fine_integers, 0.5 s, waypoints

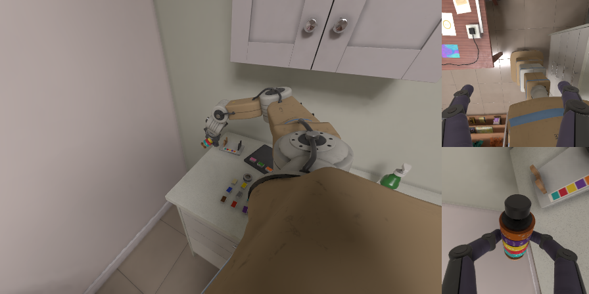R 450 -664 106, 43 -47 -77, -79 23 -58, 36, tips 0 -26 145, 0 27 146. L 304 166 456, 0 0 -100, 0 -100 0, 126, tips 0 75 146, 0 -74 147. Base. Head -61 38. Camera 57 -78 611, 38 -68 -62, -87 -49 0
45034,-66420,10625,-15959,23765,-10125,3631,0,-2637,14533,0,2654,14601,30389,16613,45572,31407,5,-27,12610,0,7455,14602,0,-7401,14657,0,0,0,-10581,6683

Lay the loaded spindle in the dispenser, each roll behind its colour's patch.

40729,-71809,11015,-8773,25916,-6343,2138,0,-637,13866,0,-380,13427,30374,16598,45584,31400,5,-17,12610,0,7455,14602,0,-7401,14657,0,-2,1,-10556,6681
